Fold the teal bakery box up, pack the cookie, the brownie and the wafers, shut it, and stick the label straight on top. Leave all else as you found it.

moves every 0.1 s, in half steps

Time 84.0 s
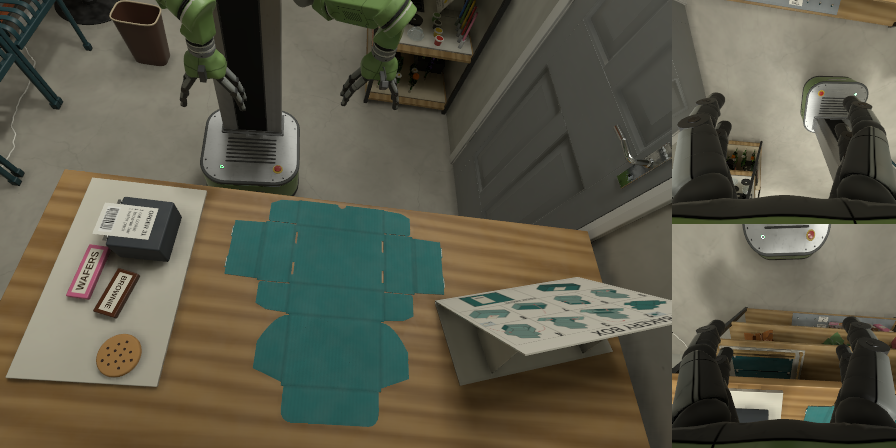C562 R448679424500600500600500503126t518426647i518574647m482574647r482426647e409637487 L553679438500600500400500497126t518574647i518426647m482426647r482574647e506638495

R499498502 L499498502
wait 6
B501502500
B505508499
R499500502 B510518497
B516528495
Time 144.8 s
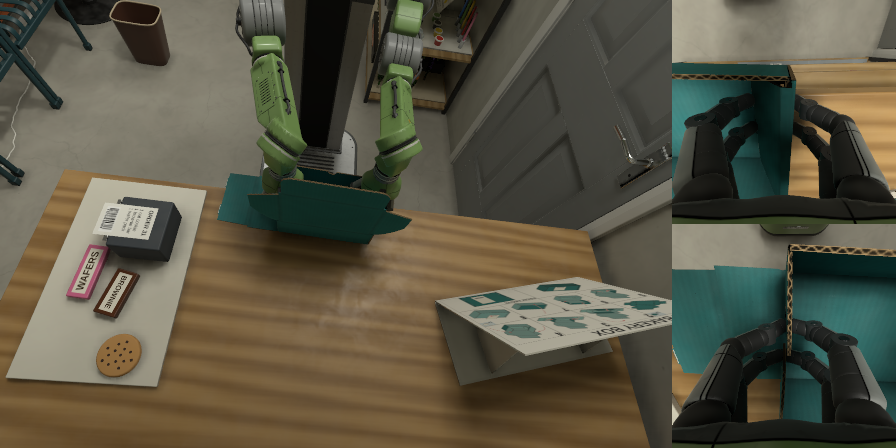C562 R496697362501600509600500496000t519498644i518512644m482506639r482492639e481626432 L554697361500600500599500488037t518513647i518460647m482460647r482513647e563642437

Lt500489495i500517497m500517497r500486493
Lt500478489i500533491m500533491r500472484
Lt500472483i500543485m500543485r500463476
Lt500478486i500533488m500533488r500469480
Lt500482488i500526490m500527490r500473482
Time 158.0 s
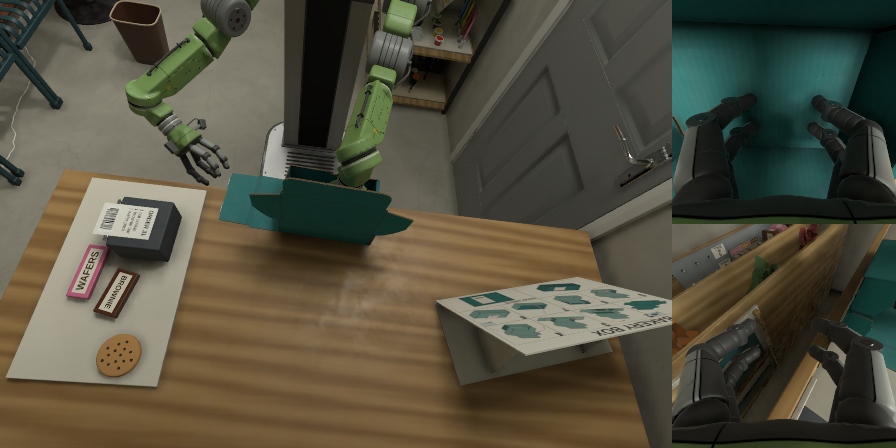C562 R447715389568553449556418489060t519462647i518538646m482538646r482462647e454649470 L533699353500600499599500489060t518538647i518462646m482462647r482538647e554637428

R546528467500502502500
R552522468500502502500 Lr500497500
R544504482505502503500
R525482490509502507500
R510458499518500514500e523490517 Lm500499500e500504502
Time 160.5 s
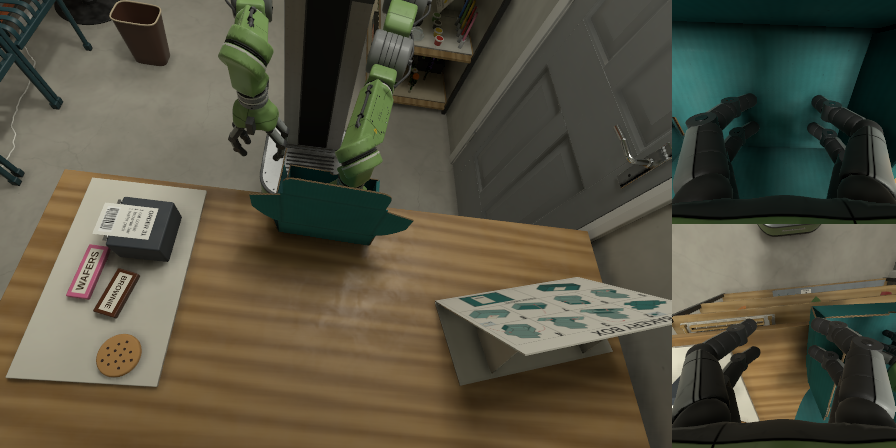C562 R482671381505600497599495487060t519462647i518538646m482538646r482462647e473630457 L533699353500600499599500488060t518538647i518462647m482462647r482538647e554636428

R525506492503494495500
R537512487507490493500
R542518482511490490500
R537522477511490490500
R528528468509494495500
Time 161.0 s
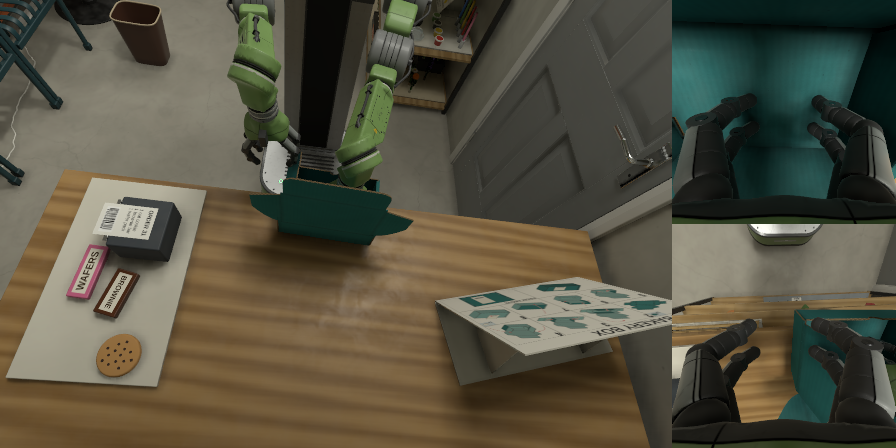C562 R491674378511599505599489494060t519462647i518538646m482538646r482462647e475628450 L533699353500600499599500488060t518538647i518462647m482462647r482538647e554636428

R515530464506500499500
R505532461503506506500 Lm500501500
R501530465497508510500 Li500497501
R505526475494508513500m500507502
R508524483492508513500m500508502
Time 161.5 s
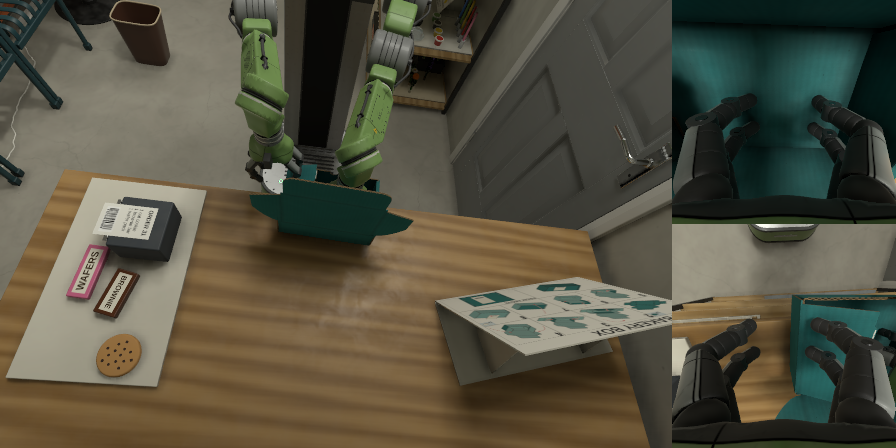C562 R492680370507600505599493491059t519462647i518538646m482534645r482462647e477629442 L533699353500600499599500489060t518538647i518462647m482462647r482538647e554636428

R508524487493506511500m500509503 Lm500501499
R510524488493504511500m500509502
R511524492 Lr500498500
R514526496497502506500 Lm500499500
R520532497m500498500
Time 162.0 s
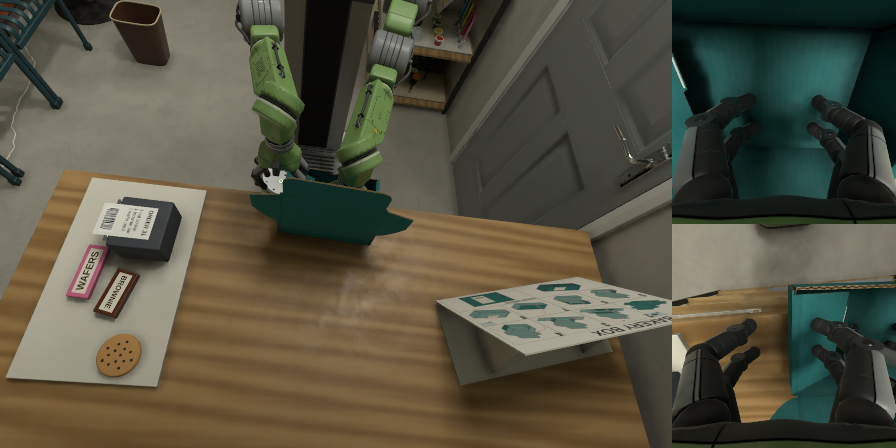C562 R495685367501600500599499488060t519462647i518538646m482543647r482462647e480631441 L533699353500600499599500488061t518538647i518461646m482463646r482538646e554636428

R518538499i500500501m500496499
R508544501m500495499
R500536502i500499501
R496522503m500497500 Li500498501
Ri500498501
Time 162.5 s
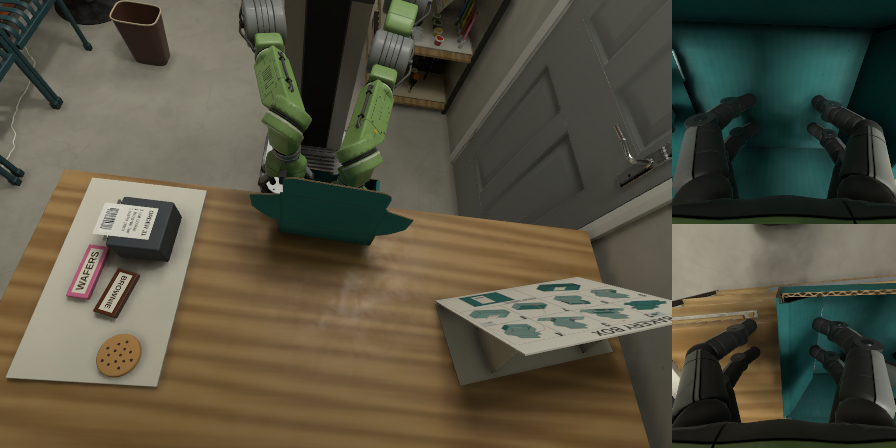C562 R498693367500600500599500487061t519462647i518539647m482539646r482462647e481635442 L533699353499600499599500488061t518538647i518461646m482462646r482538646e554636428

Lr500499501
Rm500498500
Ri500498500m500498500
R498506500t500505500i500499500m500499500r500504500
R500512500i500500499m500500501r500505500
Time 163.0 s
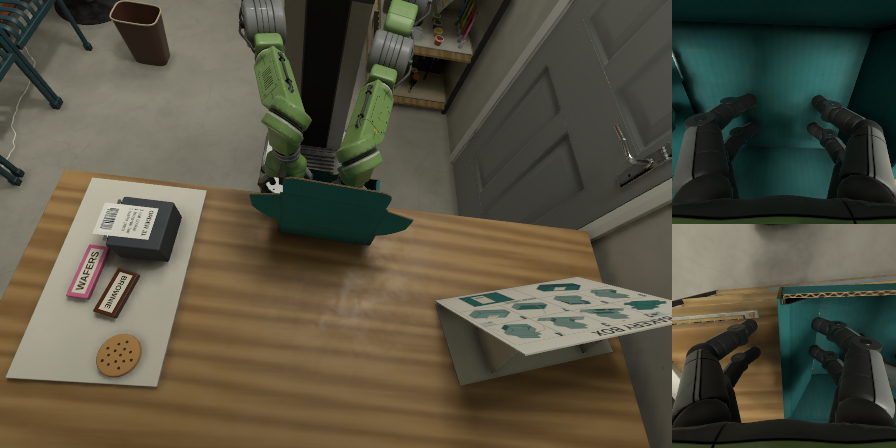C562 R498693367500600500599500487058t519464647i518539647m482538646r482463647e481635442 L533699353500600499599500488061t518538647i518461646m482462646r482538646e554636428

R500518500t500505500m500500501r500505500
R500522500t500505500m500499500r500505500 Li500499501
R500518500t500505500m500500499r500505500
R500512500t500505500r500505500 Li500499502r500499501
Rt500506500r500505500
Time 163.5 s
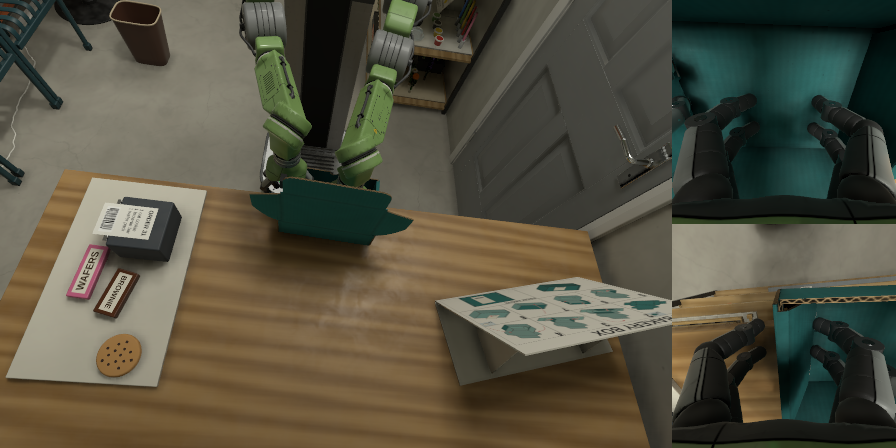C562 R498697367500600500599500487052t519471647i518540646m482540646r482470647e481636442 L533699353500600499599500488061t518538647i518462646m482462646r482538646e554636428

Rt500505500r500505500
R498500500t500505500r500505500 Lr500499501
Rt500505500i500500501r500505500
Rt500505500r500505500
Rt500505500r500505500
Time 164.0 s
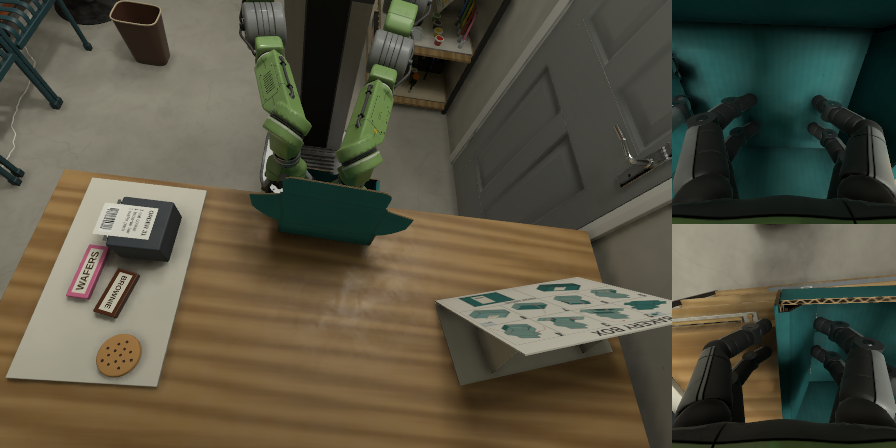C562 R498697367500600500599500487045t519479647i518541647m482541646r482477647e481636442 L533699353499600499599501488060t518538647i518462647m482462646r482538647e554636428

Rt500505500r500505500
Rt500505500i500500499r500505500
Rt500505500r500505500
Rt500505500r500505500 Li500498501
R500500498t500505500m500500501r500505500
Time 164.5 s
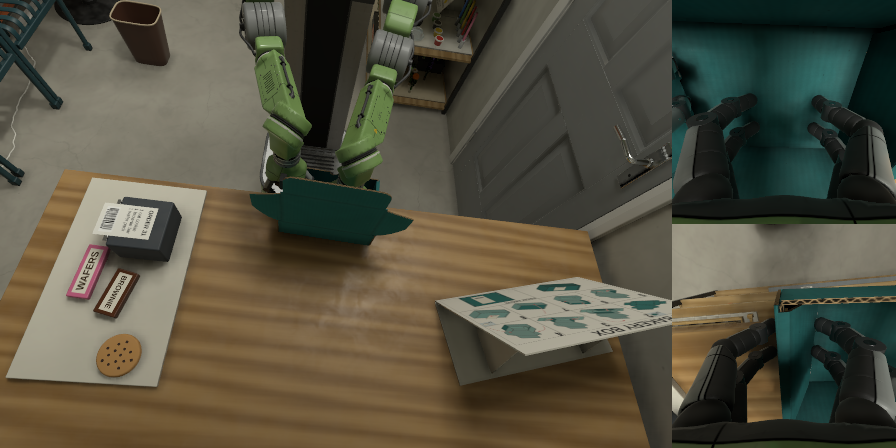C562 R498697367500600500599500487038t519488647i518541646m482541646r482484647e481636442 L533699353499600499599501488060t518538647i518462647m482462646r482538647e554636428

Rt500505500r500505500
R500500500t500501500r500505500
R500500500r500505500
Rm500500499r500505500
Rt500502500r500501500
